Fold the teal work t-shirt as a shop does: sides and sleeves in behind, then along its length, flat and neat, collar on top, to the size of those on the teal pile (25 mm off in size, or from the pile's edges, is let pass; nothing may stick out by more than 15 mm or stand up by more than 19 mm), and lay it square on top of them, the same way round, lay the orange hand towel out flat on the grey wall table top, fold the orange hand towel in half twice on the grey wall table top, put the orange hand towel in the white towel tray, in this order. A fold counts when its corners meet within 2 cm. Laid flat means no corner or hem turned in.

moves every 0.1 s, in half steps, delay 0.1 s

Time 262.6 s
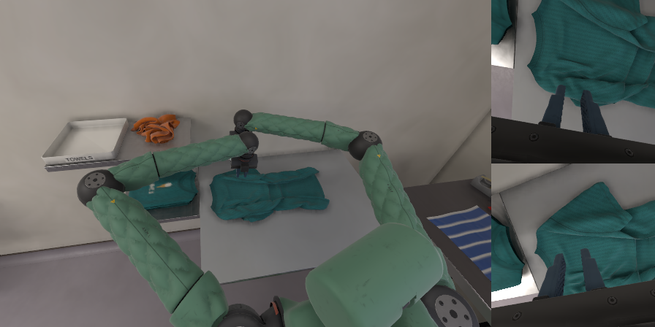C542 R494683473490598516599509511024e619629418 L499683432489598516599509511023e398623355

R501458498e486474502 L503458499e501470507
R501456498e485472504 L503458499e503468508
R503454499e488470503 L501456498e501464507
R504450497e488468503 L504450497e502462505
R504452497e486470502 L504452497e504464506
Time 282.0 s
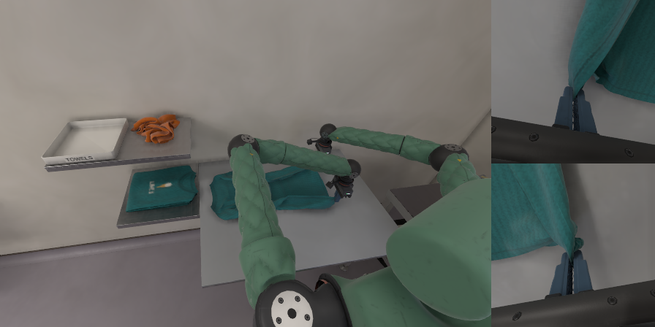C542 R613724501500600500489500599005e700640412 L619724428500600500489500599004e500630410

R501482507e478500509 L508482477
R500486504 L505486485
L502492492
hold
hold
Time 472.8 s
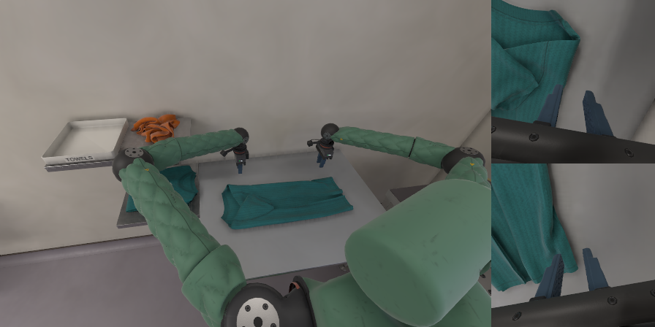C542 R607713482500600500486500599029e703635400 L496710466500600500486500599030e416619372

hold
hold
hold
hold
hold
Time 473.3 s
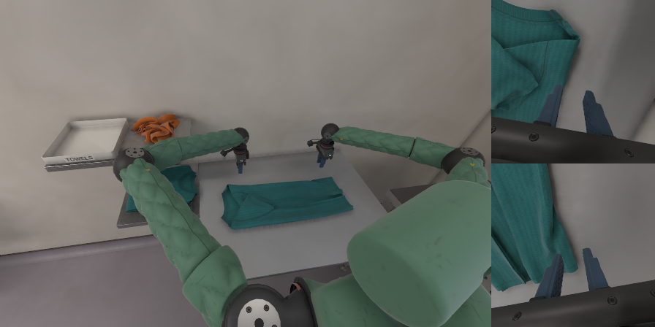C542 R607713482500600500486500599029e703636400 L496711466500600500486500599030e417619373

R502496496500504500500 L513496491500496500500
R504498495500508500503 L528498487502492501500
R507498494498512499500 L549498481503488499500
R510498494498516499500 L564498477503486499500
R512498494498522499500 L581498470503480499500e539500534
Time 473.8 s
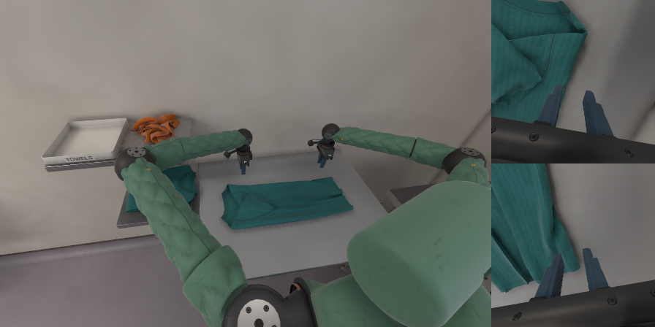C542 R609713481500600499492501600032e704636399 L504710463500600501479499598030e419619375

R512500493498526499500 L591498466503476499503e549498541
R513500491496528498500 L599496463503474499500e553500543
R516500490496528498500 L601496464503474499500e556504544
R515500492498528499500 L601498464505474498500e557502543
R515502492499530497503 L600500466505474498500e565506546
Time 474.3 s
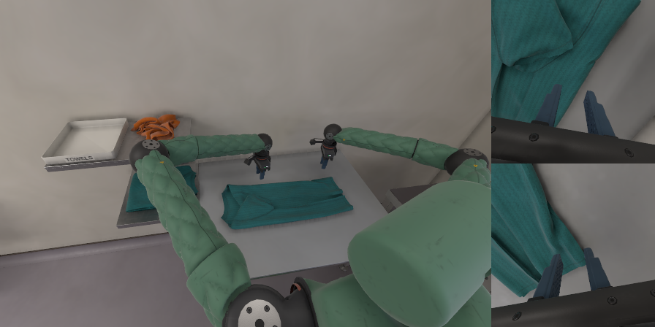C542 R612714480501600497516503599032e706636398 L528711455500600504458497591033e431616383

R514502489497530496500 L597500468503474499500e565506544
R511500490496530498500 L601498468504472497500e570504544
R513502491498530499500 L599500469505472498500e573508543
R513502491498532499500 L600498470505472498503e579508544
R514504489496532498500 L602500471504470497500e581512543
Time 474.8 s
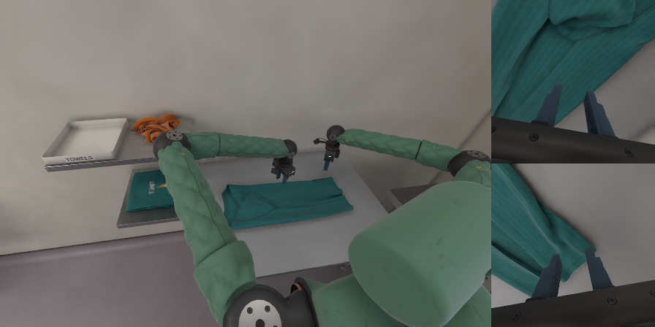C542 R616715478501600494543505590035e708636396 L555711447499600508437494578033e448615393

R515506487496532498500 L601502475504470497500e587512541
R514504489497532496500 L599502478504468497500e592510539
R514504489497532496500 L600500481505468498500
R514504489497532496500 L600504481506468496500
R517506488498532495500 L598508480505466494500
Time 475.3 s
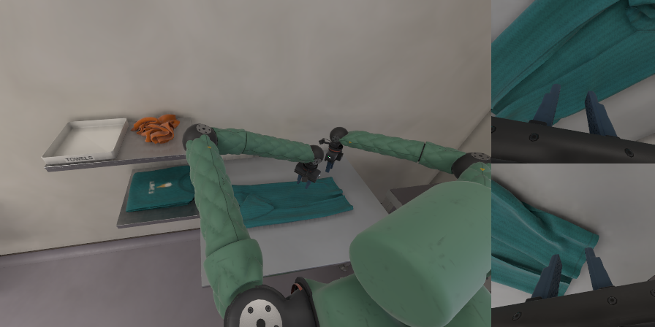C542 R621718476501600491567506574035e711637394 L582712441498599511418492556036e470615402

R514508489498530495500 L594512483505466494500e589526527
R514510489496530494500 L594516485504466495500e599522525
R517512488495530496500 L594518485506466496500
R517514488498530495500 L594522485507466494500
R515514487498530495500 L590522487505468494500
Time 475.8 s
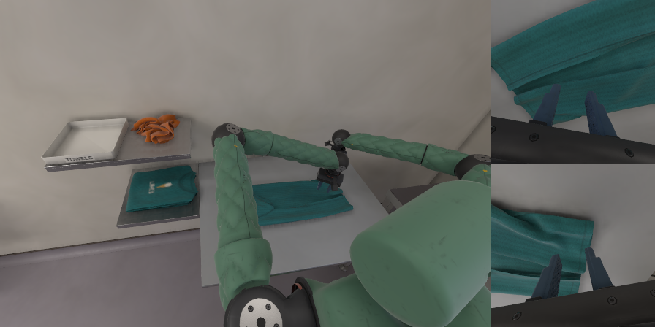C542 R625721473502599487585505552035e713639393 L607717437498599515404494528036e493620408

R513514486498532495500 L587526488505466494500e597536510
R515516487497532496500 L584526491506466496500
R513516486497530496500 L583526493506468496500
R512514488497526496500e493506506 L573526495504470495500
R509510491498522495500e489506508 L557522496504476495500
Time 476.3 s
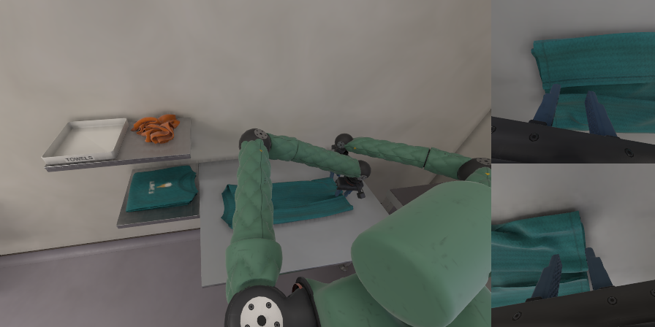C542 R629726470502599484596502526035e715640391 L630725435497598519400497497036e515627409

R505506494497516496500 L541514497504482495500
R503506493499510497500 L528508498504488497500
R503500495501506498500 L514504498
L504498497501498498500
L499496497
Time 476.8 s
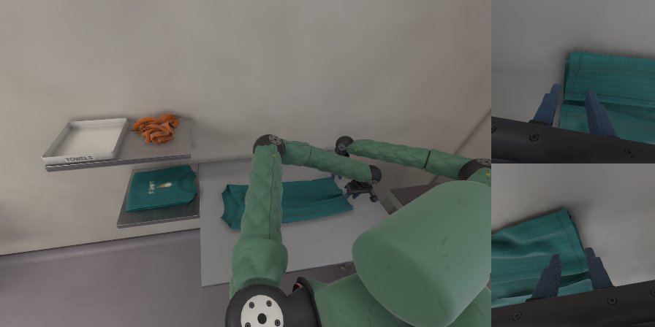C542 R631728469502599483599500515035e715640391 L639729435496598520401499485036e522630409

hold
hold
hold
R498496499 L496496498
hold
R496496498
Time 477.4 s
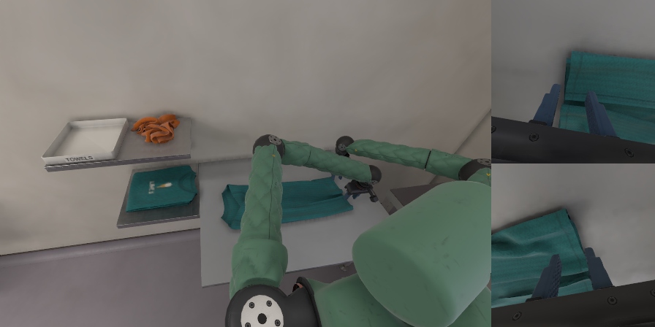C542 R631728469502599483599500515035e715640391 L639728435497598520401500485036e522630409

hold
hold
hold
R499500497499500502500 L498500499501500503500
R501508498498500504500 L499506497500500504500
R501516498499500506500 L502514496499500506500e532520498
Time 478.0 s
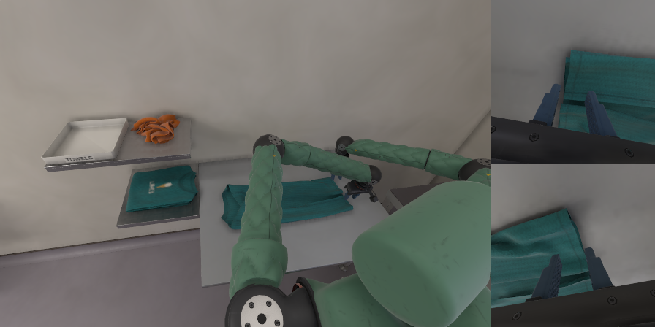C542 R631729469501598483599502515035e715641390 L639729436495598520401498485036e523631408

R501520498498500508500 L502522496498500508500e536520499
R499526497499500511500 L501528498498500508500
R499532497500500509500 L498532499498500508500
R498530499499500506500 L496530498499500506500
R496526498 L497524496
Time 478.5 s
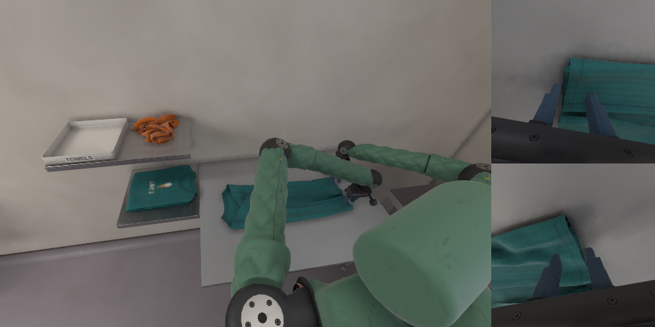C542 R631737470494598482598509515035e716646389 L639737436488598519402491485036e529634408

R497518496 L499518497
R497510496 L499512497
R499504497 L499504497500500500497
L499500497500500500509
hold
